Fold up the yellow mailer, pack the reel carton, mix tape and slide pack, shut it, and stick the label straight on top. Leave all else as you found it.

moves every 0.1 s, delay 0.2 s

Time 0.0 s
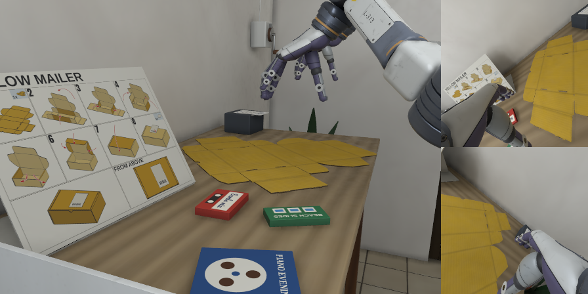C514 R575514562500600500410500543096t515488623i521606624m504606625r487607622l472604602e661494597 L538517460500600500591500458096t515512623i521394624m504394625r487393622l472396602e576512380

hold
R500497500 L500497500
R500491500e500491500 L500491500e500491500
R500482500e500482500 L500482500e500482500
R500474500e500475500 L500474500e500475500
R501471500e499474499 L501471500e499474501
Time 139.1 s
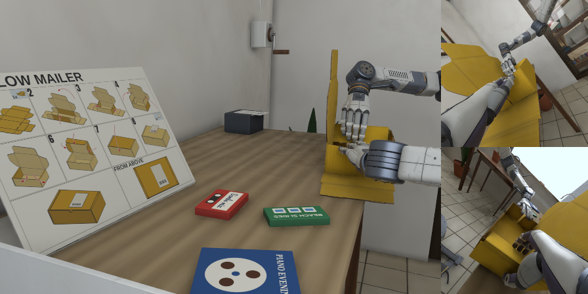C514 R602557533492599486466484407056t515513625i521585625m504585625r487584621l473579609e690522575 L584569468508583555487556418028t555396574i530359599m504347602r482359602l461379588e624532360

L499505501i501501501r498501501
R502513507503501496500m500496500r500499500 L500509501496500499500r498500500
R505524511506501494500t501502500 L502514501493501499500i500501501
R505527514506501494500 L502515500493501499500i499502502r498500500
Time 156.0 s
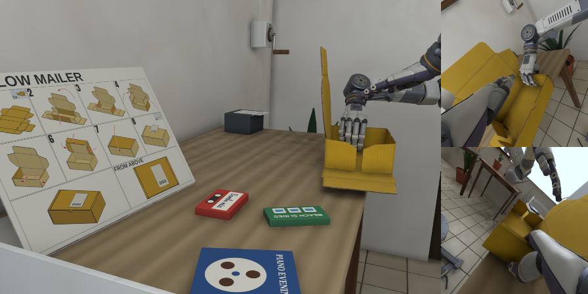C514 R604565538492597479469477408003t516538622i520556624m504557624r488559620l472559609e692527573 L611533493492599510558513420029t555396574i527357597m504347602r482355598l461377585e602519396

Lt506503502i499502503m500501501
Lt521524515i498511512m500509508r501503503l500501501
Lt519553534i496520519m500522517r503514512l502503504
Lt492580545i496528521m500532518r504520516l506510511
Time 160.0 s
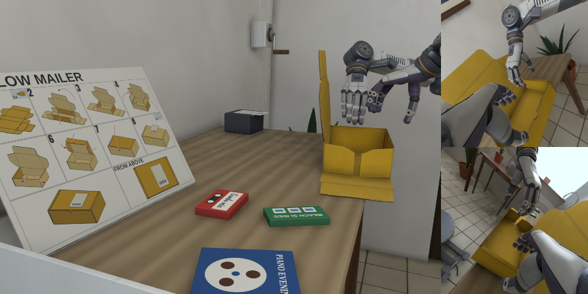C514 R603540538497600492467491406070t515504625i521589625m504589625r488590622l473589609e686514576 L606531493488597520547523415071t515496624i521410626m504410625r487410621l472408608e603509379

R492516464 L475505459511518502500e532479443
R492515472501501500500 L479504466509515501500
R493519479502501500500 L479504468508514501500
R493523487503501499500 L479504467508513501500
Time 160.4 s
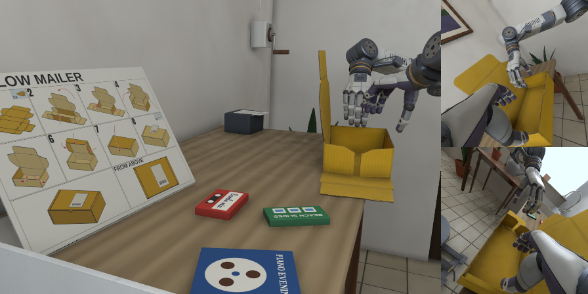C514 R599544522498600493465493407070t515504625i521589625m504589625r488590621l473588610e681517571 L596533475493593536521537409071t515496624i521410626m504410625r487410621l472408608e615502353

R492528493503500499500e494506492 L479504467508514502500e519511483
R492530497502500499500e495506492 L481504469508513502500e516519489
R491535499503500499500 L488502480506510501500e510516495
R492538501503500499500
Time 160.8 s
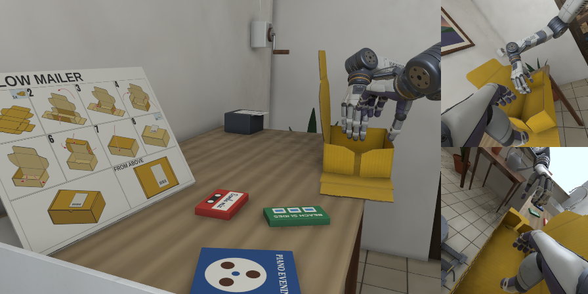C514 R597553517499600497464497407070t515504625i521589625m504589625r488590621l473588610e678520567 L587534463499588547504547412071t515496624i521410626m504410625r487410621l472408608e623504345

R494534500 L500500499
R497524501
R500512500
hold
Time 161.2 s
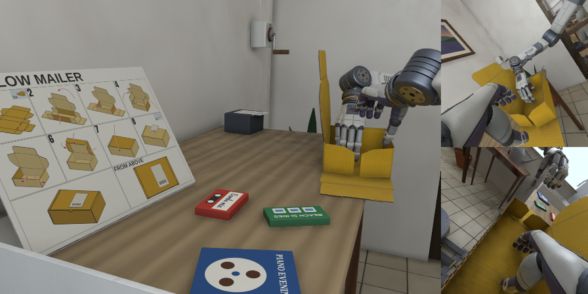C514 R594566517500600499464499407070t516503624i521589625m504588625r488590621l473588610e677523564 L585534459501587550498550413071t515496624i521410626m504410625r487410621l472408608e623506345

Ri501501500m500502501
Rt500502500
Rt499502500m500503501
hold
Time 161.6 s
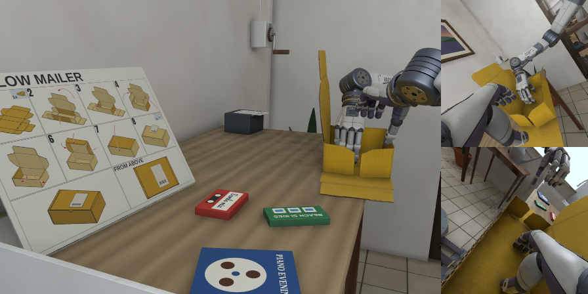C514 R594566517499600500464499407070t515503624i521589625m504588625r488590621l473588610e677523564 L586534459501587550498550413071t515496624i521410626m504410625r487410621l472408608e623506345

Rt499503500
L499500502
Rm499503501
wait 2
Rt499503501m499504502 L501510498495493499500
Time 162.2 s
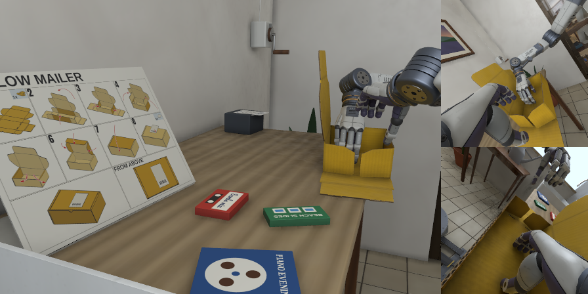C514 R594566517499600500464499407071t515503624i521589625m504589625r488590621l473588610e677523564 L586533459501587550498550413071t515496624i521410626m504410625r487410621l472408608e623506345

Rt499504501 L505518495489485498500
L508523494486481498500
L508522495487481498500
Rt499504500 L508527497487481498500
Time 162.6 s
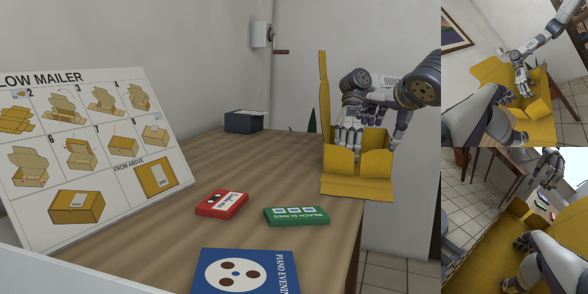C514 R594566517499600500464499407070t515504625i521590625m504589625r488590621l473588610e677523564 L588540457495593537516538409071t515496624i521410626m504410625r487410621l472408608e625502342

Rm500505501 L506531499487481497500
L504537503489484497500
L503538508492488498500
L505529517494493498500
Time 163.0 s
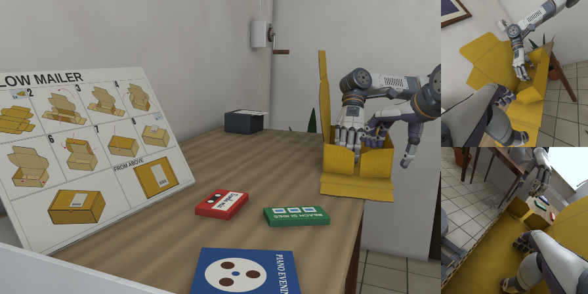C514 R594566517499600500464499407070t515504624i521590625m504589625r488590621l473588610e677523564 L591551456491597522536524410071t515496624i521410626m504410625r487410621l472408608e624503344

L506516526495497498500
L505506532
L504503534498500499500
L507502532
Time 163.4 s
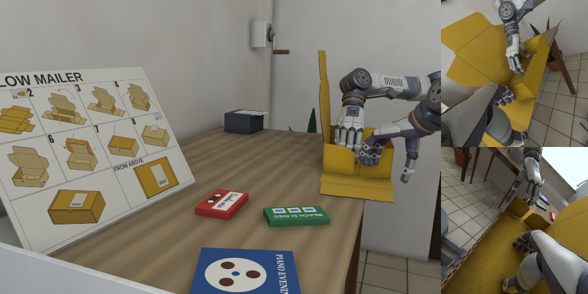C514 R594566517499600500464499407070t515504624i521590625m504589625r488590621l473588610e677523564 L594559464492599515542517411071t515496624i521410626m504410625r487410621l472408608e618512353

Rm500505502 L512501530
L518501525
L522501520
Rt498504500 L516501511
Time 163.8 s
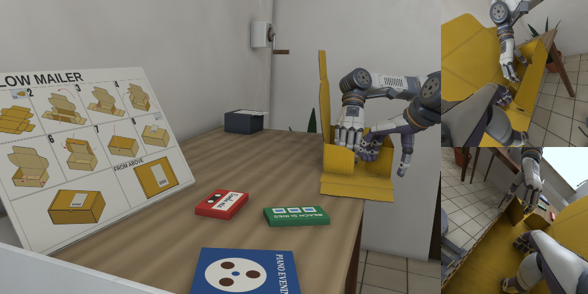C514 R594566517499600500464499407070t515504624i521590625m504589625r488590621l473588610e677523564 L599559476493599514542516411071t515496624i521410626m504410625r487410621l472408608e613519364

L504502503
Rm500506501 L487501493i500500499
L476501485
L474500478
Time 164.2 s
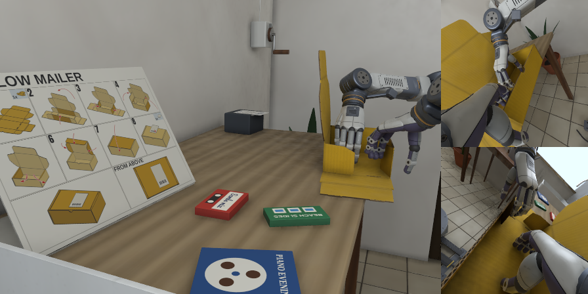C514 R594566517499600499464499407070t515504624i521590625m504589625r488590621l473588610e677523564 L602559477493599514542516411071t515496624i521410625m504410625r487410621l472408608e613520366

L480501474
L488501474i500500501
L493501475501502501500
L494501476503504501500
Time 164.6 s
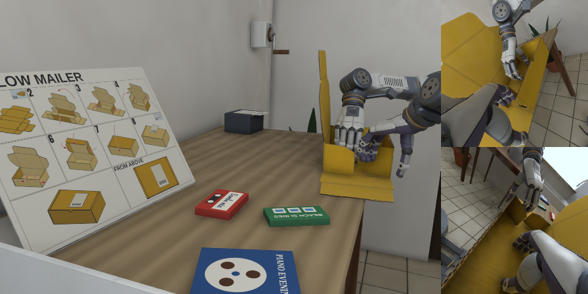C514 R594566517499600500464499407070t515504624i521590625m504589625r488590621l473588609e677523564 L594559468493599514542516411071t515496624i521410625m504410625r487410621l472408608e616515357

L492499477505507501500
L490494477507510502500
Rt498504501 L490487478509512503500
L490482481510513503500
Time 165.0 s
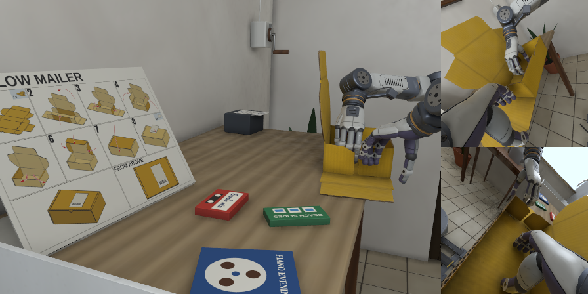C514 R594566517499600500464499407070t515504624i521590625m504589625r488590621l473588609e677523564 L592557459492597521533522408071t515496624i521410626m504410625r487410621l472408608e622508347

L490478484511513502500
L490479486511512502500
L493486491507508501500
Rt499502500i500498500m500501501 L497495497503504500500
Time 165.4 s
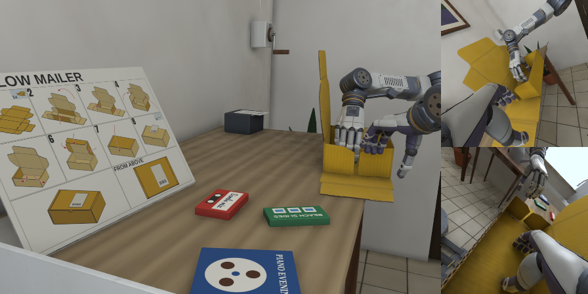C514 R594566517499600500463500407070t515505625i521590625m504589625r488590621l473588609e677523564 L589549452493593536517537408071t515496624i521410626m504410625r487410621l472408608e628500340

Rt500506500i500495500m500498500
Rt500510500i499494500m500497500
hold
Rt500508500i500498500m500499500
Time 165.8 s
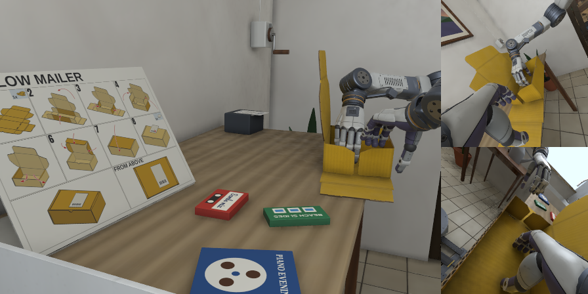C514 R594566517499600500464500407069t515504625i521587625m504588625r488590621l473588609e677523564 L588547452494592539513539409071t515496624i521410626m504410625r487410621l472408608e628500339

Rt500505500i500499500 L497502501501501500500
Rt500504500i500500501m500500501 L493505498504507500500e501510501
Ri500501500 L489508495509513500500e502523504
Rt500503500 L487509494512516500500e501531508
Rt500502500 L485515483517516499500e505536508
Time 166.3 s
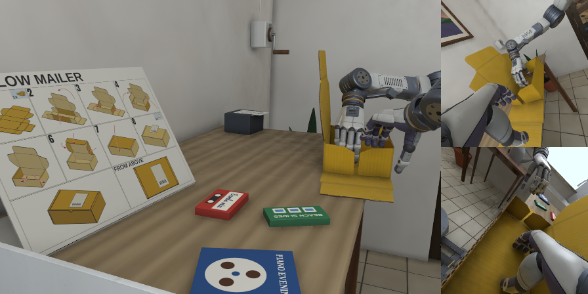C514 R594566517499600500464499407069t515504624i521587625m504588625r488590621l473588609e677523564 L587548451496591542508542410071t515496624i521410626m504410625r487410621l472408608e628504340

L482523467522516499500e510542509
L484531462522512499500e513547512
Rm500501500 L490534475514507499500e512546516
Ri500502500 L497531494506503499500e508536516
